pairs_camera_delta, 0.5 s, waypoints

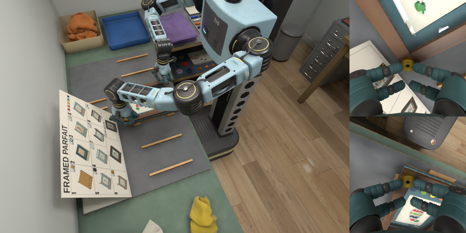R -68 -193 1075, -7 59 81, 67 62 -40, 15, tips 19 -15 108, 19 16 108, -19 12 107, -19 -12 107. L -235 29 933, -2 61 79, 98 16 -11, 15, tips 19 15 108, 19 -16 108, -19 -12 107, -19 10 107. Base. Camera 1636, -1 -54 -84

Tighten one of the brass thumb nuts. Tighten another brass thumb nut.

R: position x=+0 y=+2 z=+2 rotation rx=+0.0 ry=-0.6 rz=-1.1 grip=+5 thumb thumb_x=+0 thumb_y=-3 thumb_z=+0 index index_x=+0 index_y=+4 index_z=+0 middle middle_x=+0 middle_y=+3 middle_z=+0 ring ring_x=+0 ring_y=-3 ring_z=+0 | L: position x=-1 y=+2 z=+2 rotation rx=+0.0 ry=-0.5 rz=-1.0 grip=+5 thumb thumb_x=+0 thumb_y=+3 thumb_z=+0 index index_x=+0 index_y=-4 index_z=+0 middle middle_x=+0 middle_y=-4 middle_z=+0 ring ring_x=+0 ring_y=+4 ring_z=+0
